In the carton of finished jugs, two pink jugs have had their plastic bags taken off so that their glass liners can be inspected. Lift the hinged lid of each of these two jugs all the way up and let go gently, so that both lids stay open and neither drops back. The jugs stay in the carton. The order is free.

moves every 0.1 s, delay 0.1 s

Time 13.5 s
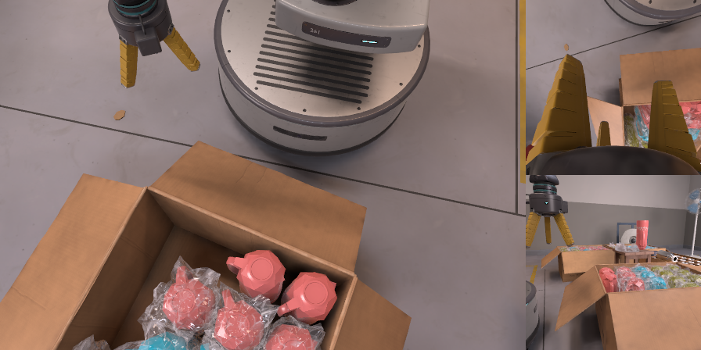C569 R454655367500600500597500476101e496551394

hold
R502501495499503501500
R506503488498509502500
R511505479496517504500
R515507470494524505500
R518508463491529505500
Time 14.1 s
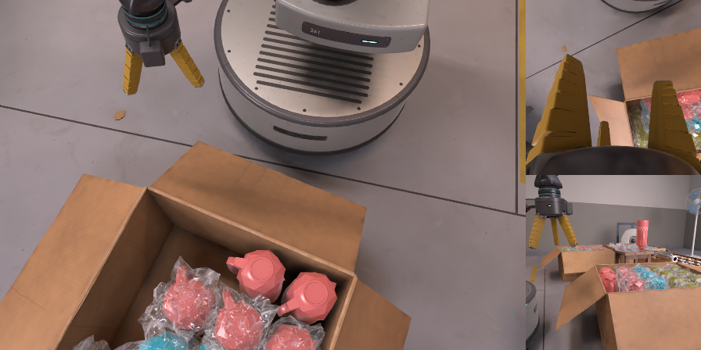C569 R457657360495600496591503458101e498550392

R521509459489532504500
R522509457487533503500
R522510456485534501500
R523510456483534498500
R524510456483534496500
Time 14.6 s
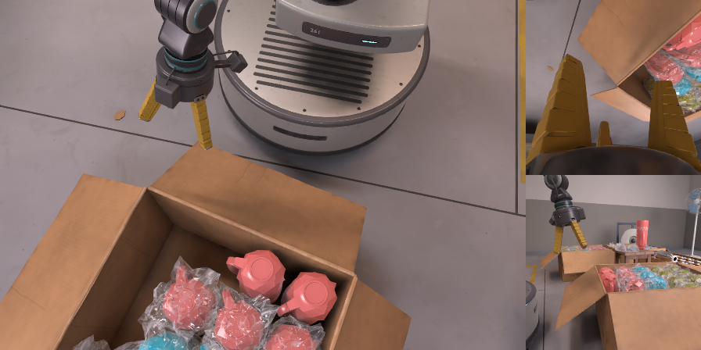C569 R467662338483596480550491414101e505551383

R524509455482533494500
R524510455481533492500
R524510455480533489500
R524510455479533487500
R524509455479532485500
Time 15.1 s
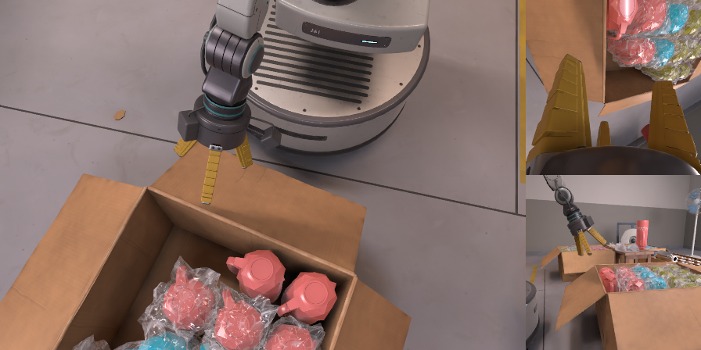C569 R479667314478589460488457411101e510557372

R525509456479531482500
R525509456479531480500
R524510456479530478500
R523509458480528477500
R521508461481525477500
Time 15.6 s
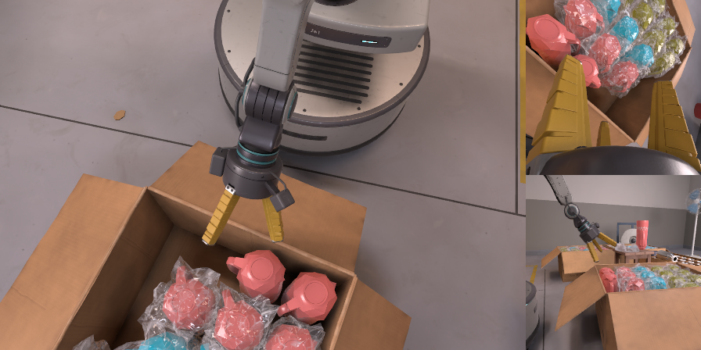C569 R491672290478577440428446456101e515567359

R517507468484521480500
R513505477488515484500
R509502487493509490500
R504501495
hold
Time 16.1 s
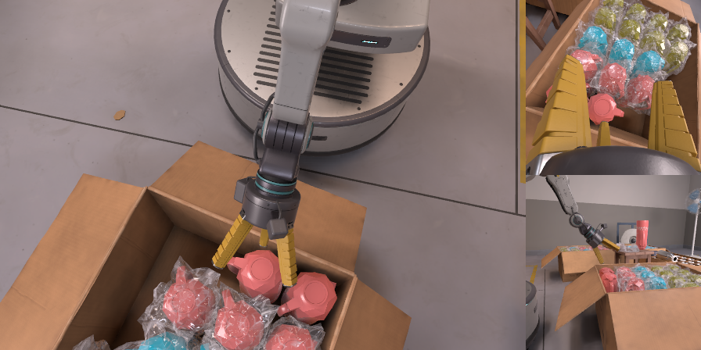C569 R497675277480568430407464491101e519576352

hold
R498500500
R489503497500502500500
R479508494500503500500
R473513492500504500500
R471517492500505500500
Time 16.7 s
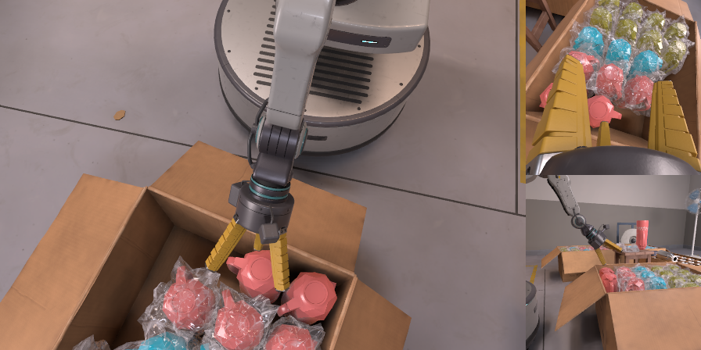C569 R493677275478568430407463494101e517578351

R475522493500504500500
R481526496500503500500
R490525498
R496521500
R498516501
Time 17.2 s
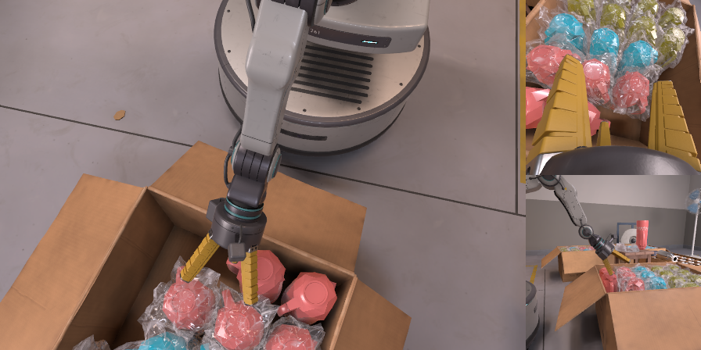C569 R482689272474568432407464499101e510591347

R498511501
R498508501
R498509502
R499510501
R500509501
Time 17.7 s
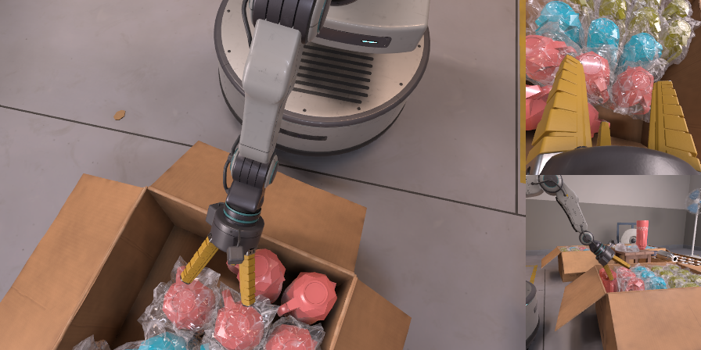C569 R481695273474568432407463499100e509596346

R497502502499501500500
R495494502
R495483501
R498475501
R503467499
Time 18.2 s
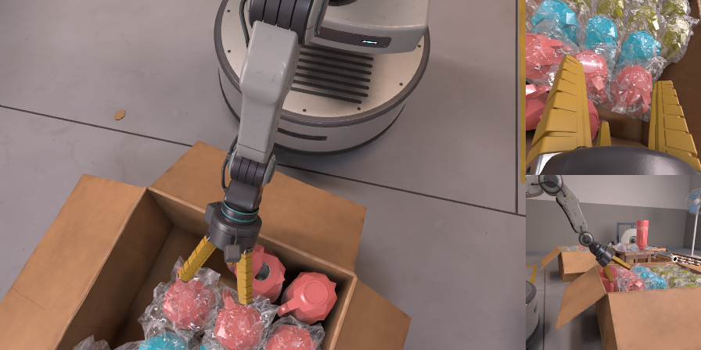C569 R480694273473568432407463500101e509596346

R510464496500498499500
R520465493500496500500
R528470490500495500500
R535480487500493500500
R541491485501492500500
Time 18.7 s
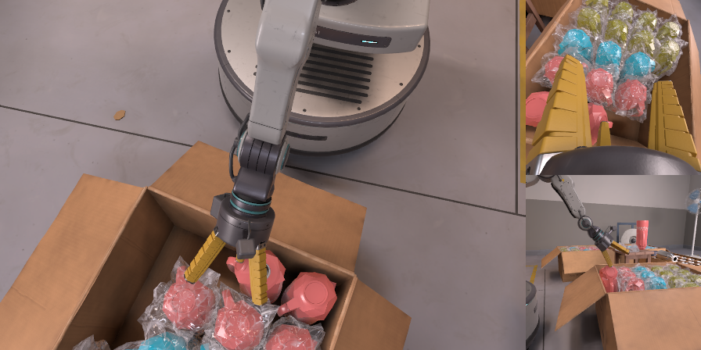C569 R487676270476568430407463496101e514581350

R540504486500493500500
R535514488500494500500
R524522492500496500500
R512523496500498500500
R500519501500500500500
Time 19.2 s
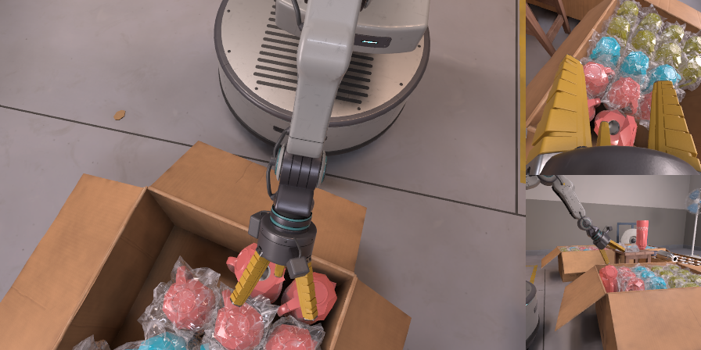C569 R505680263485568429408463485101e523585346

R491512504499502500500
R485502505499503500500
R484493506500503500500
R483488506500503500500
R482489506500503500500
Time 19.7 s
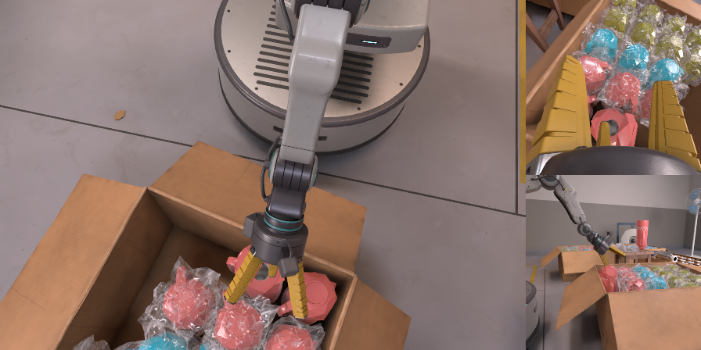C569 R501684265483568429408463488101e520588345

R483492506500503500500
R484494506500503500500
R487495505500503500500
R491497503
R494498502
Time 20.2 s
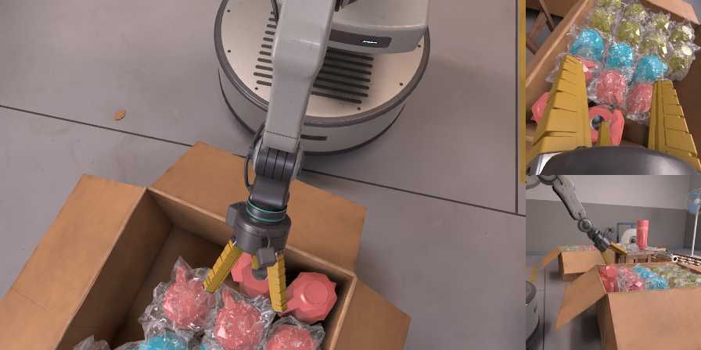C569 R493680268479568430407463493101e517584348

R496499501
hold
hold
hold
R502499500
R505499499
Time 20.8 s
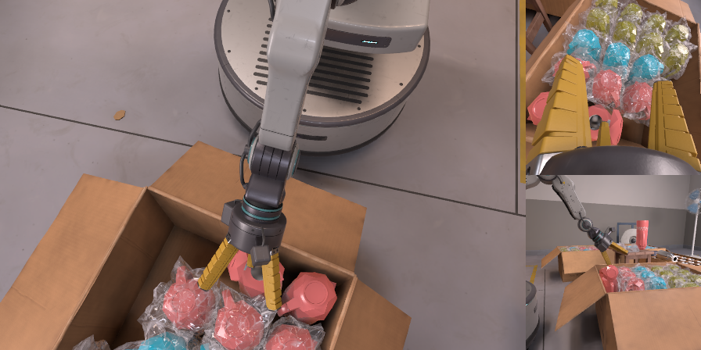C569 R491680269478568430407463493101e516584348

R509496497500498500500
R514493495500497500500
R522491491500496500500
R529490487500495500500
R534493484500494500500
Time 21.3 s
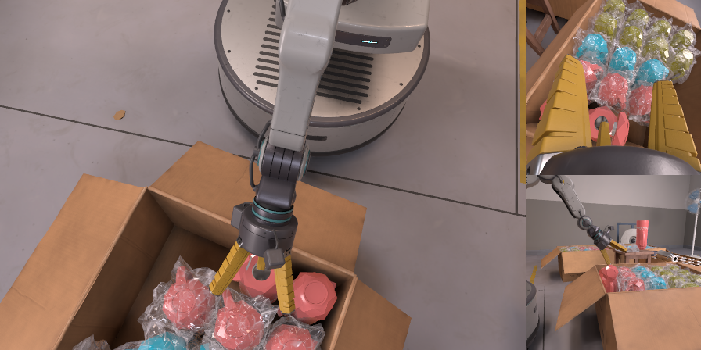C569 R498677266481568429408463489101e519582348

R537497482500493500500
R534502484500494500500
R527502487500495500500
R516501493
hold
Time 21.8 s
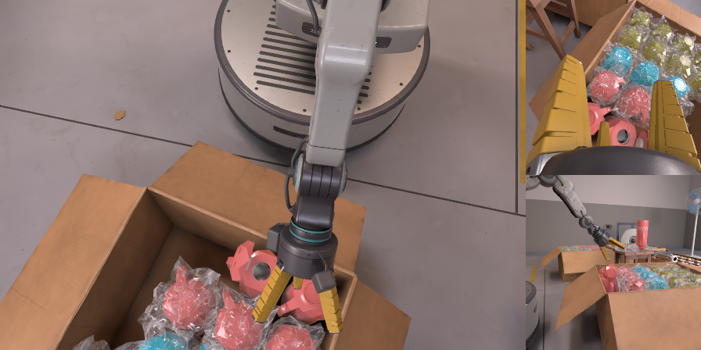C569 R515676257489568428409463479101e528585345

hold
R501500500500500500500
R499501499
R492506492500501500500
R486514485500502500500
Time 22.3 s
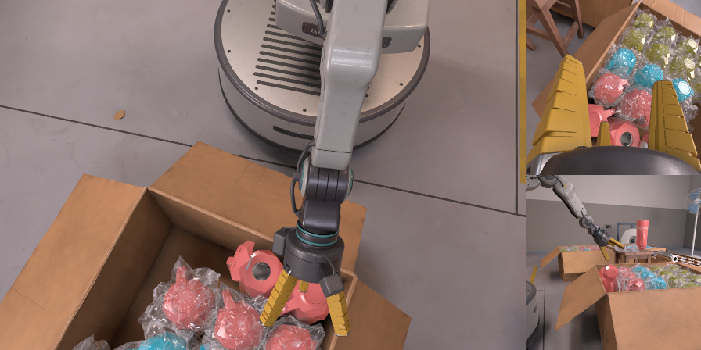C569 R516676256490568428410463478101e528585345

R486525484500502500500
R489531487500502500500
R493528493
R497522498
R499515500
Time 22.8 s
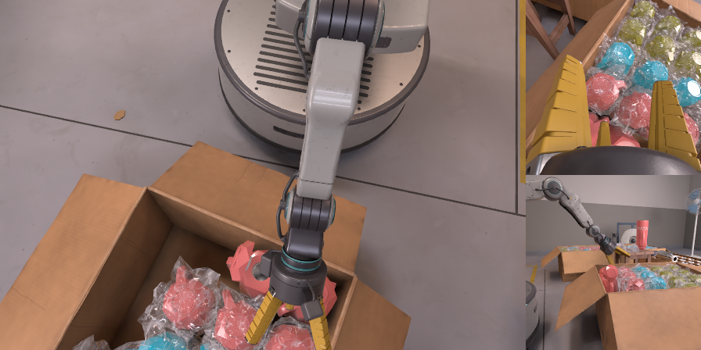C569 R510689250488569428409464481101e525601340

R498511500
R497508499
R497511500
R498511501
R499509501500501499500
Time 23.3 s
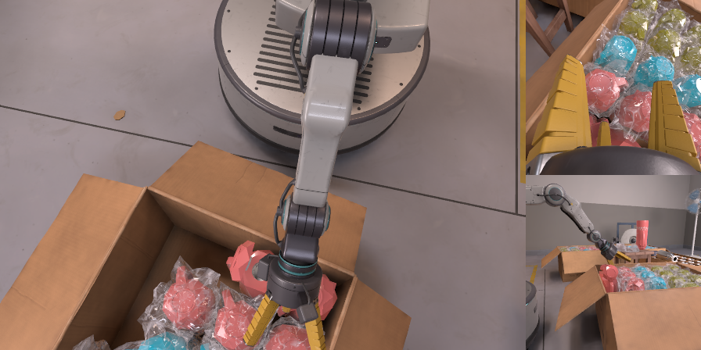C569 R509695249487568428409463481100e525607339

R497502499
R495495498499501500500
R496484499
R499474500
R504466502500499500500
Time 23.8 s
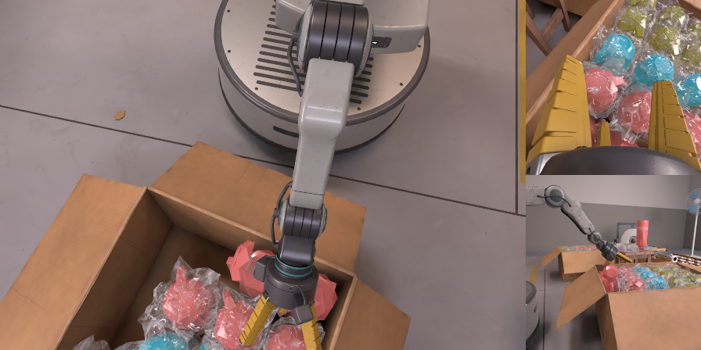C569 R508695249487568428409464482100e524606339

R510463504
R520464507500497500500
R528470510500496500500
R535481514500494500500
R539492516500494500500
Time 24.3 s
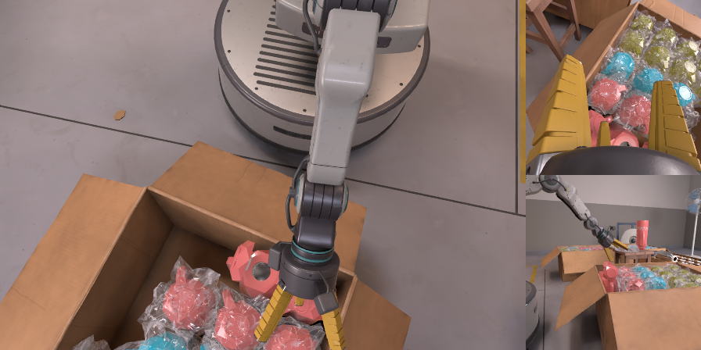C569 R516676251490568427409464478101e528589343

R538504515501494500500
R533513513501494500500
R523521510500496500500
R512523505
R499520500
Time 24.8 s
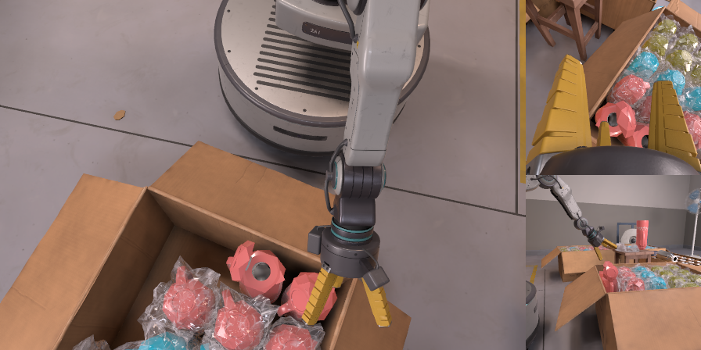C569 R534680258497568427412463469100e536586344

R491513496500502500500
R486502494500503500500
R485493493500503500500
R483488493500503500500
R483489494500503500500
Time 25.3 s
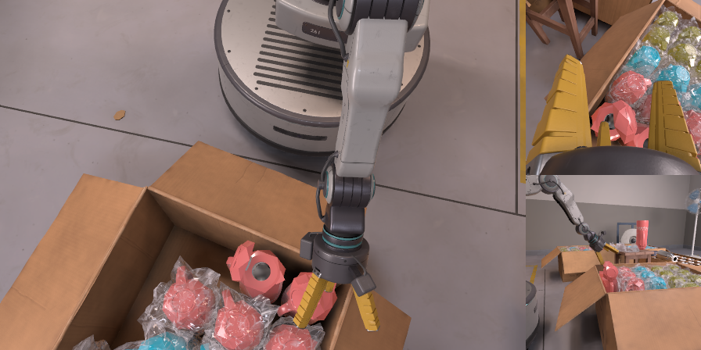C569 R529684256496568427411464471101e534590342

R483490493500503500500
R485493494500502500500
R488495496500502500500
R491497497
R494498498
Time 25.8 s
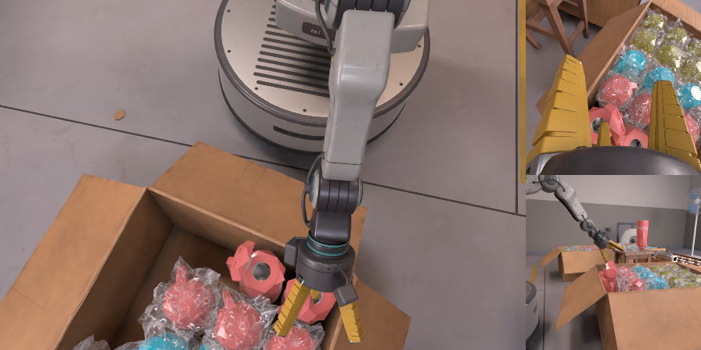C569 R521680253492568428410464475101e531590343

R497499499
hold
hold
hold
hold
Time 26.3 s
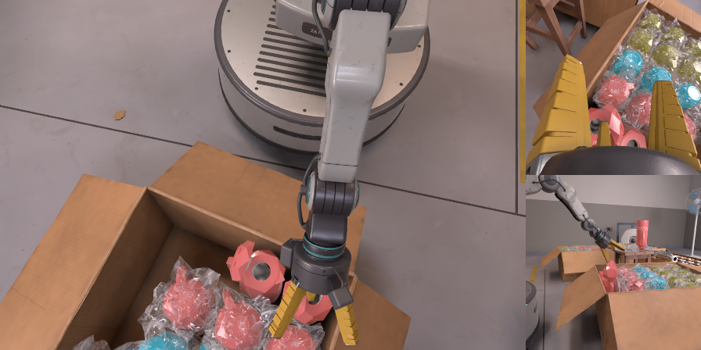C569 R520680253492569428410464476101e530590343

R501499501
R504499502
R509496504500499500500
R512492506500498500500
R513485508500498500500
R512477511500498500500
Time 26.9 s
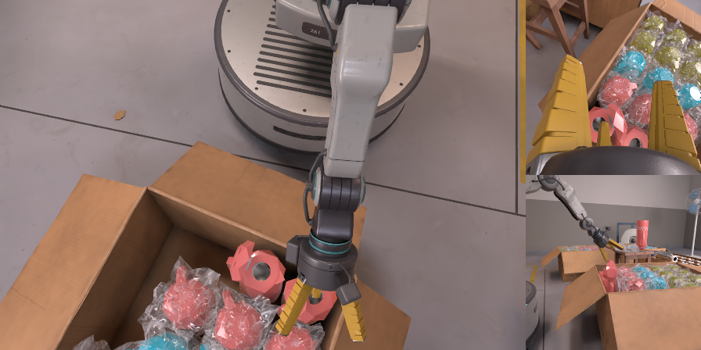C569 R523678254493568427410464474101e532587343

R511473517500498500500
R509472522
R507474526500499500500
R504476528
R502480526
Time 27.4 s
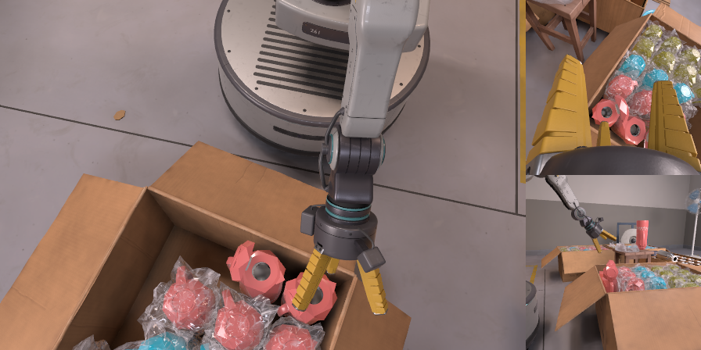C569 R529664264495568427411464472101e534572351

R501485520
R500493512
R500498504
hold
hold
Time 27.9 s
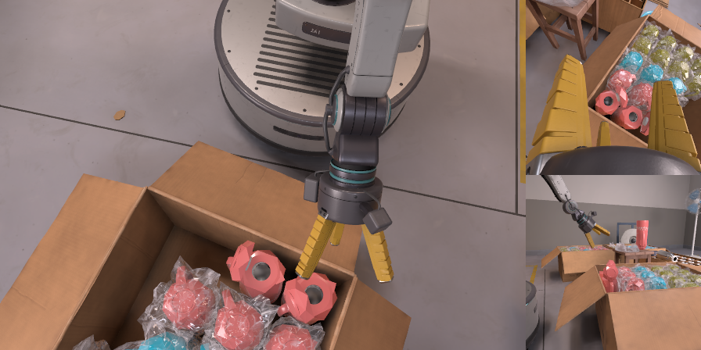C569 R530658273495568427411464472101e535563358

hold
hold
hold
hold
hold
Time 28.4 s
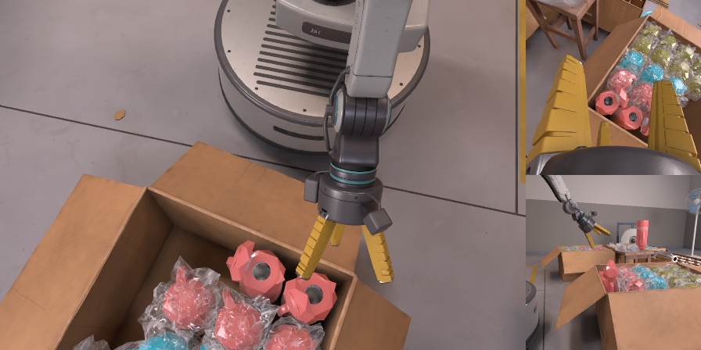C569 R530658273495568427411464472101e535563358

hold
hold
hold
hold
hold
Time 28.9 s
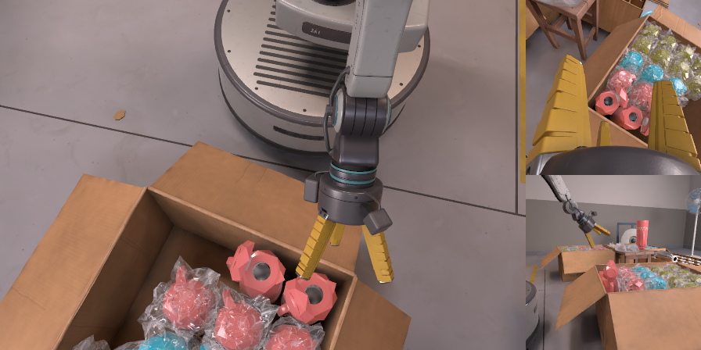C569 R530658273495568427411464472101e535563358

done
